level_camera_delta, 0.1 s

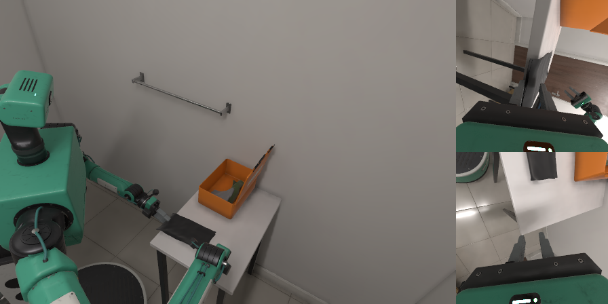R 67 902 499, 21 90 38, 43 -43 80, 30. L -184 1060 804, 82 34 -46, 30 -94 -15, 32. Base. Camera 1063, 6 61 79, 99 -10 0

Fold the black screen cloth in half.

R500500500500500500501 L498498501501500499495 B500500500
